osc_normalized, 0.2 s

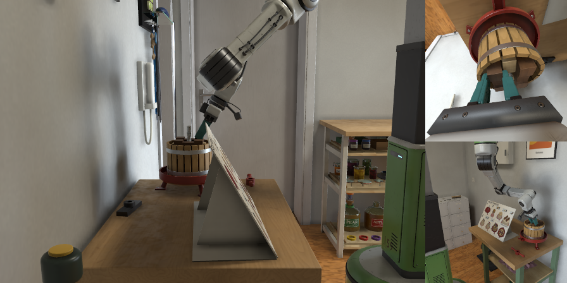R 644 -157 196, 50 0 -87, 1 100 0, 29. Base. Camera 574 1255 410, 2 -99 -17, -100 -1 -1

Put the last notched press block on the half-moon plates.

[0.000, 0.000, 0.000, 0.000, 0.000, 0.000, 0.14, 0.000, 0.000, 0.000]
